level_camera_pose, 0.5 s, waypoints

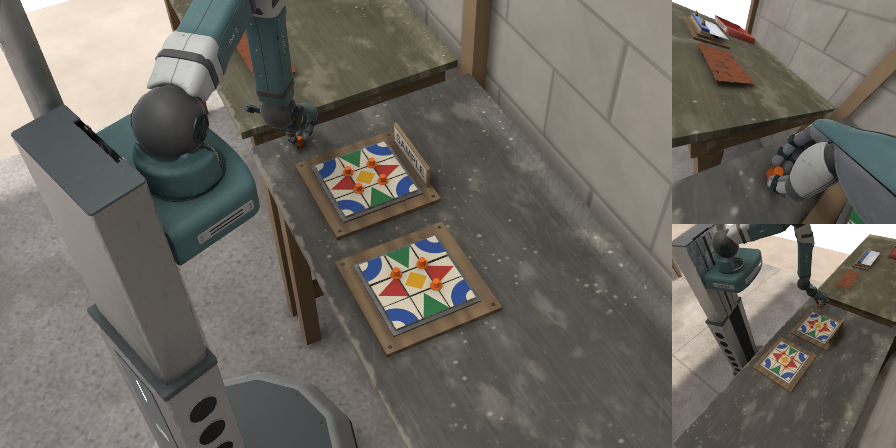R -186 1309 1432, -19 97 14, 59 0 80, 12, tips 15 33 124, 24 60 125, 6 60 125. Base. Camera 1340, -6 75 66, 100 7 0
R453827608481597514559500580012t500500500i500500500m500500500 B500500500

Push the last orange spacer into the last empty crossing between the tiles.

R453827608481597514559500581000t500507499i500497500m500497500
